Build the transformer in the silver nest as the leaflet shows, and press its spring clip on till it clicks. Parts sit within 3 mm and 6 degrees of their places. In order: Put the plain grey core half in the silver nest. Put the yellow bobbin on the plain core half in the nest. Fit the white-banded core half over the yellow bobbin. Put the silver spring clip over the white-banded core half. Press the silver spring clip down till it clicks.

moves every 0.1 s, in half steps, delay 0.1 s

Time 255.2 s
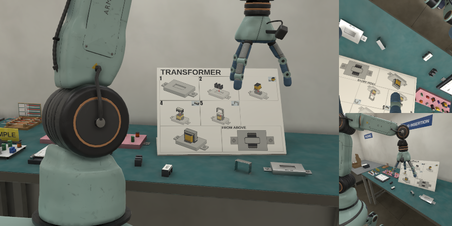C514 R549534473500600500401500510142t500418647i571541647m429541647e477451429

hold
B502502500
B507508500
B514515500
B521522500
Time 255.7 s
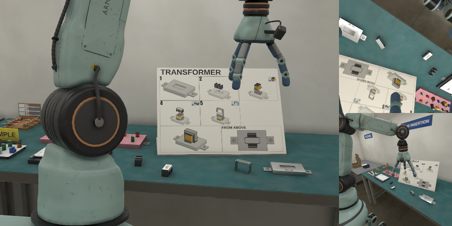C514 R547534476500600500401500510142t500418647i571541647m429541647e474451432

B527528500
B530531500
B530532500
B530531500
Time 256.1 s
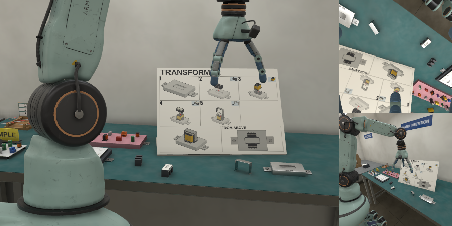C514 R535534490500600500401500510142t500418647i571541647m429541647e462451445

B528529501
B523524501
B518519500
B510511500
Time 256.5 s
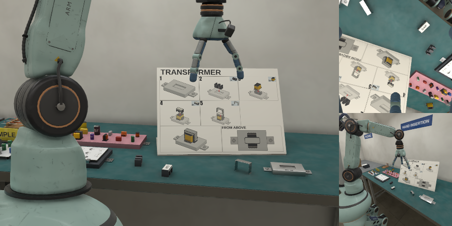C514 R524534502500600500401500510142t500418647i571541647m429541647e452451457

hold
hold
hold
hold
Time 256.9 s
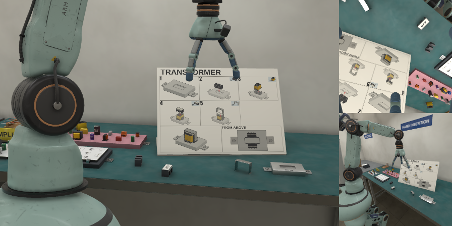C514 R524534502500600500400500510142t500418647i571541647m429541647e452451458

hold
hold
hold
R489506502500506500500t500507500i494497500m506497500
R479512505500514500500t500512500i490494500m510494500
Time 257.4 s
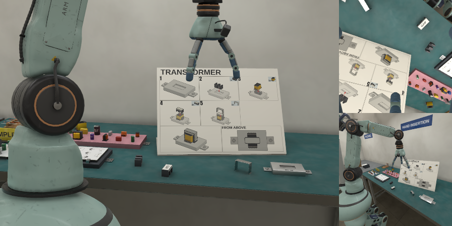C514 R524534502500600500400500510142t500418647i571541647m429541647e451451458

R470516506500522500500t500511500i490494500m510494500
R463522506500528500500t500509499i491495499m509495499
R458526507500530500500t500506500i491495500m509495500
R454530507500530500500t500505500i490495500m510495500
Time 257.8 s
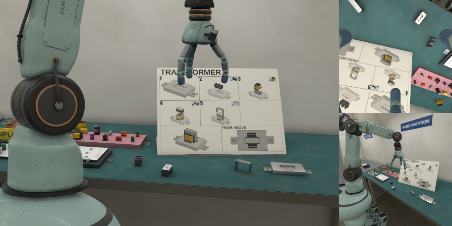C514 R517538504500600500404500528117t500433647i558533647m442533647e447450456

R455532509500532500500t500505500i490494500m510494500
R458532510501530502500t500507500i490494500m510494500
R457536508501530502500t500508500i490494500m510494500
R457536508500530500500t500508500i490494500m510494500
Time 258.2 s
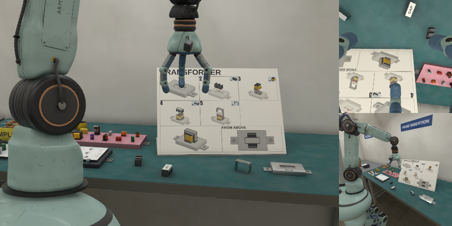C514 R507545506500600500413500550094t500440647i546526647m454526647e444449455

R457536508500530500500t500508500i490494500m510494500
R460538508501530502500t500508500i490494500m510494500
R461540507501530502500t500509500i489494500m511494500
R461540507500530500500t500511500i489494500m511494500
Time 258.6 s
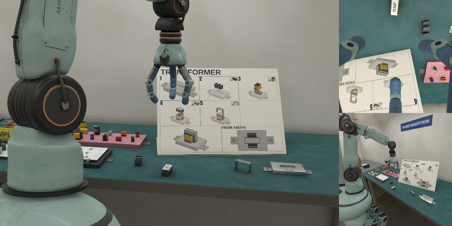C514 R497554508500600500427500568070t500450647i534520647m466520647e443449454

R461540507500530500500t500512500i494496500m506496500
R461542507501530502500t500512500i495497500m505497500
R464542508501530502500t500512500i497498500m503498500
R464544508500530500500t500504499i494496498m506496498
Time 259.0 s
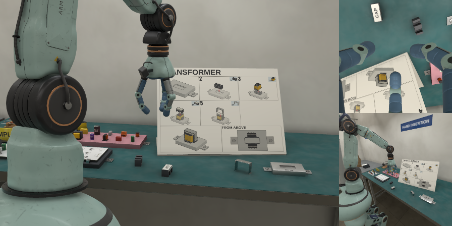C514 R489563509500600500444500583047t500465647i525515647m474515647e443449455

R466544507500530500500t500515495i478488490m522488490
R469546504500530500500t500505499i495497498m505497498
R472546505501530502500t500516495i484491492m516491492
R475546505503530501500t500497503i512507505m488507505
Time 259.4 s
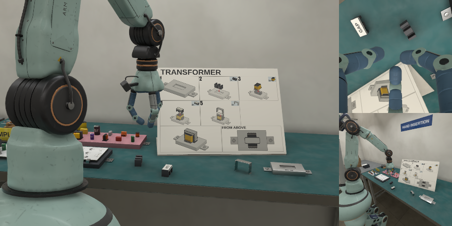C514 R483572510500600499462501593018t500476644i512507642m488507642e444450458

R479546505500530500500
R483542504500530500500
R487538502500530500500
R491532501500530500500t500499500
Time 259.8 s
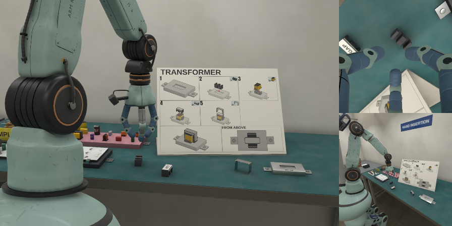C514 R478581511500600500484500599035t500474647i522513646m478513646e447452464

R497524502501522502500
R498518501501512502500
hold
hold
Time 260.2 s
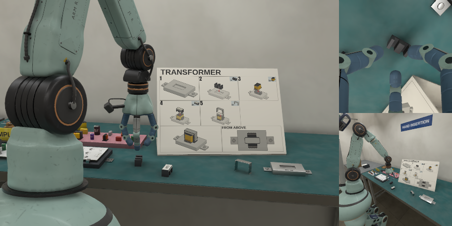C514 R476587511499600500502500600038t500473647i524514647m476514647e449454468

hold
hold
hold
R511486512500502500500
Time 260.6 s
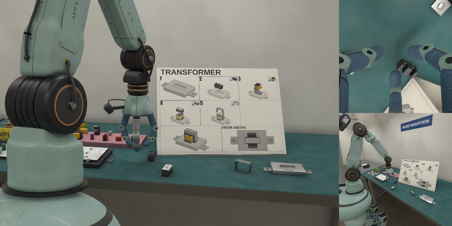C514 R476587511499600500501500600038t500473647i524514647m476514647e449454468

R523476526500504500500
R536490541502504499500
R543510548500506500500
R533526538
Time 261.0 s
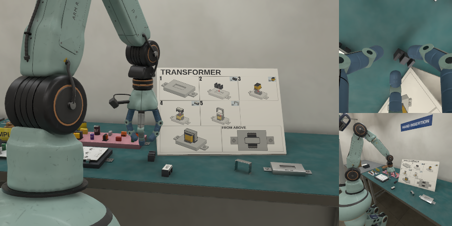C514 R482585518500600500504500600038t500473647i524514647m476514647e452456473

R515532519502502499500
R505520507
hold
hold
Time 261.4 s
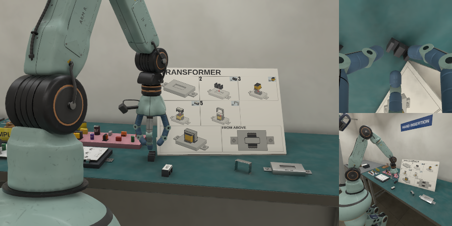C514 R486590522500600500506500600038t500473647i524514647m476514647e455459477

hold
R502514499
R502528499
R501534502
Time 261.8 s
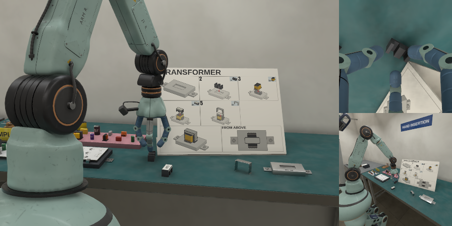C514 R486593522500600501506499600038t500473647i524514647m476514647e456460479

R500534500
R500526500
R500516500
R500506500
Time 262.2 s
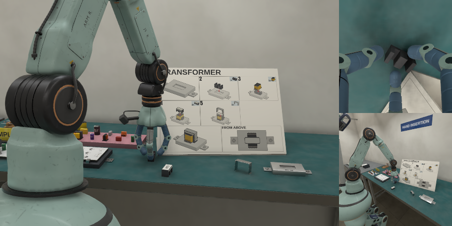C514 R486598522500600501506500600038t500473647i524514647m476514647e458463482

hold
hold
Rt500505500i496497500m504497500
hold
Rt500505500i496497500m504497500
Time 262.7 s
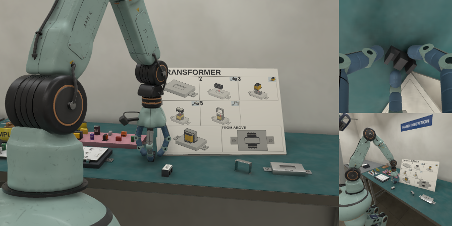C514 R486599522500600501506499600037t500474647i523513647m477513647e458463482

Rt500505500i495498500m505498500
Rt500505500i495498500m505498500
Rt500502499i497499499m503499499
Rt500504498i495497497m505497497
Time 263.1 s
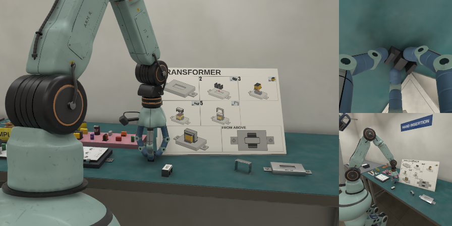C514 R486599522500600501506499600024t500481647i518510647m483510647e458463482

Rt500502498i496498498m503498498
Rt500504499i495497498m504497498
R500494500
R500484500
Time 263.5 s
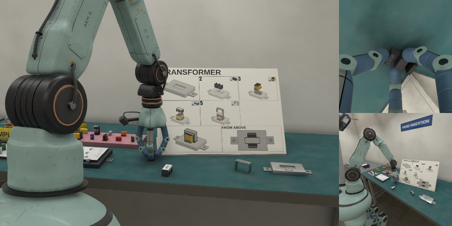C514 R486599522500600501506499600021t500482646i516510646m484509646e458463482

R500468500m505498499
R500460500
R499474498m505498498
Rt500504499i495497498
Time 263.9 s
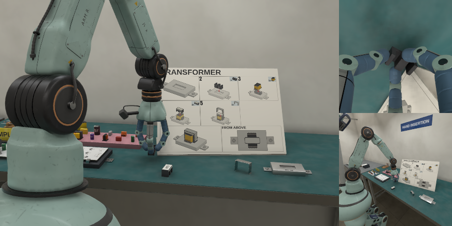C514 R486593522500600501506499600021t500482646i516509646m484509646e456460479

Rt500505498i494496497m506497497
R501500502
R503496501500502500500
R519482496500512500500
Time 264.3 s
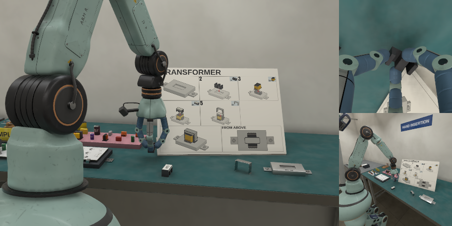C514 R486592522500600501506499600020t500483646i516509646m484509646e455460478

R540468492500522500500
R567464488500534500500
R588472483500544500500
R598478481500548500500
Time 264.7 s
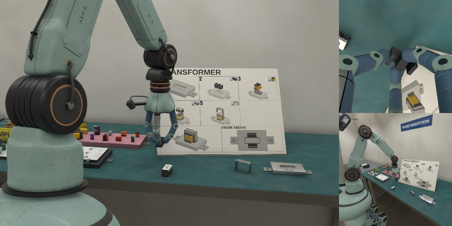C514 R497585520500600501526499597020t500483646i516509646m484509646e459459475

R603482480500550500500
R603488480499550498500
R603490480499550498500
R601494481500548500500
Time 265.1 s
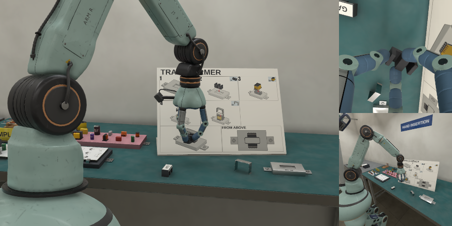C514 R519582515500600501560500580020t500483646i516509646m484509646e469462475

R603496480500548500500
R603496480499548498500i493497497
R603498480499548498500
R601500481501548497500
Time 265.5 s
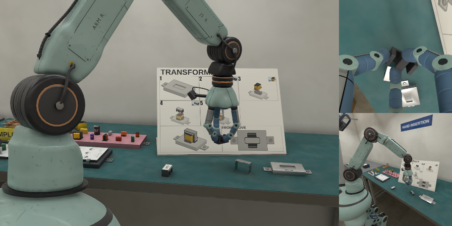C514 R542581511499600500585500553020t500483646i516509646m484509646e482469476

R603500480501548497500
R603502480501548497500
R601506481501548497500
R595508483499548498500
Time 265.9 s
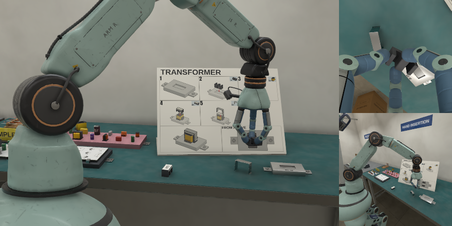C514 R564581507500600500598499519020t500483646i516509646m484509646e495479475

R585510485500546500500
R563514489502534499500
R542516490501522497500
R521510495
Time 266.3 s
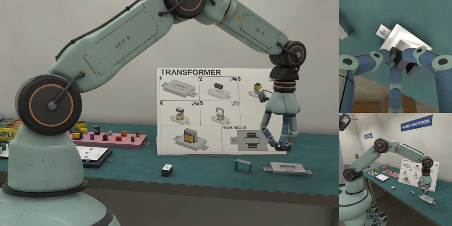C514 R581584503500600500599500489020t500483646i516509646m484509646e506490474

hold
R500500500
hold
R500502500
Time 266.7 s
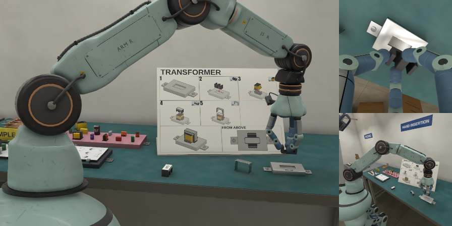C514 R582585503501600500599499487020t500483646i516509646m484509646e506490474

R498516501
R498532501499500498500
R499536503
R499532503
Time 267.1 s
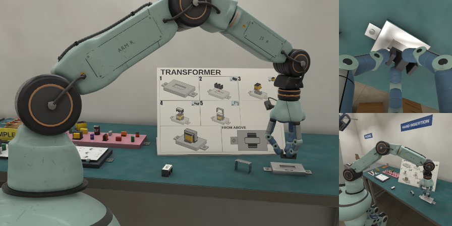C514 R582591503502600500599498487020t500483646i516509646m484509646e507492475

R498526501
R500520500
R500512500501498497500
R500508500i493498497m506497497
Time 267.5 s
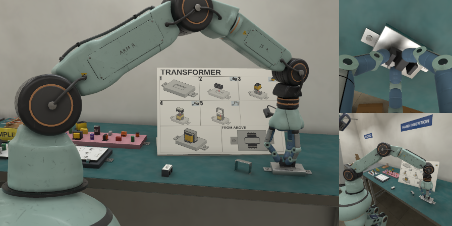C514 R582595503502600500599498487020t500483646i516509646m484509646e508494476

R501504497500500500500
R504504495
R505504494
R505502494
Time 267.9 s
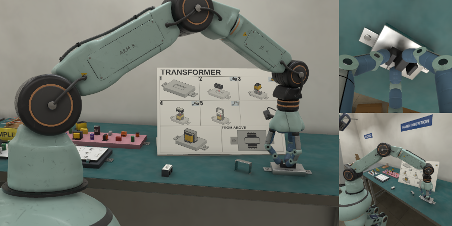C514 R583596503502600500599498487020t500483646i516510646m484509646e508495475

R503502498
R500504500
R498504501
R499502503
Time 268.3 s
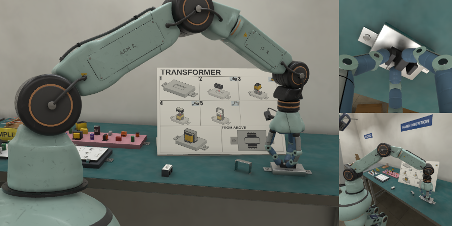C514 R583597503502600500599498487020t500483646i516509646m484509646e508495475

hold
hold
hold
R500502500t500502499i497499499m503499499
Rt500499500i500499500m501500500
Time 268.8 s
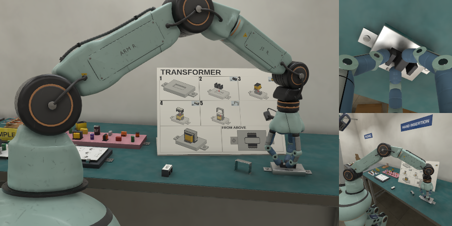C514 R583597503502600500599498487020t500483646i516510646m484509646e508495475

Rt500498500i502501500m498501500
Rt500496500i503502500m496502500
Rt500492500i506504500m493504500
R500500500i506504500
Ri504502500
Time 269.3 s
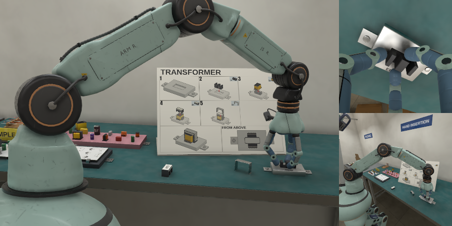C514 R583597503502600500599498487031t500476646i520512646m479512646e508495476

hold
R500488500t500494500i505503500m495503500
R500466500
R488456501
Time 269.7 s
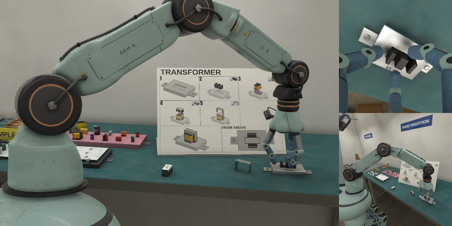C514 R583594503502600500599498487044t500470646i526515646m474515646e507493475

R468458503500498500500t500498500
R442466508500496500500
R416472512500494500500
R397480513501492502500
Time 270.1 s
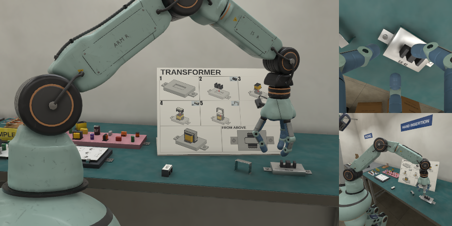C514 R571586505503600500599497490048t500468646i528516646m472516646e498482475

R393484513499490503500
R393488513498490501500
R394490515498490501500
R391492514499490503500
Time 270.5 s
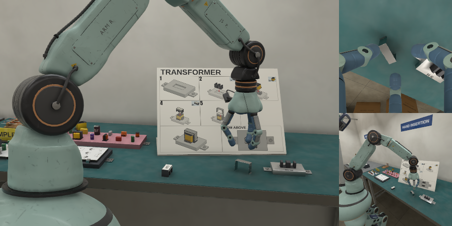C514 R547583508503600500600497498048t500468646i528516646m472516646e482469475

R395492514499490503500
R395494514501490502500
R393494513501490502500
R395494514499490503500
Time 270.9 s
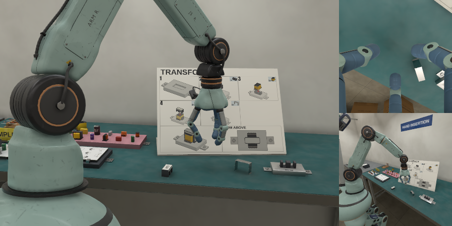C514 R524582511503600501600497505048t500468646i528516646m472516646e468461473

R394494515499490503500
R395494517499490503500
R395494517499490503500
R394496519501490502500
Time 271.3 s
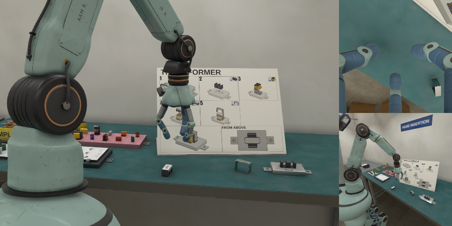C514 R500580514502600500599498513048t500468646i528516646m472516646e456456470

R395496524501490502500
R394496527499490503500
R397496530499490503500
R397496537499488503500
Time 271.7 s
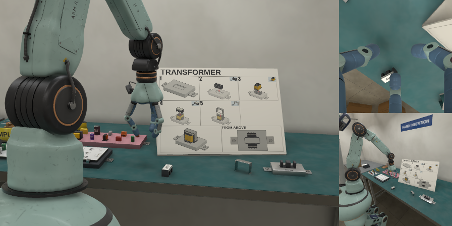C514 R480579519502600500598498520048t500468646i528516646m472516646e449454467

R400498545499488503500
R408498554501490502500
R414498562501490502500
R417498570499490503500
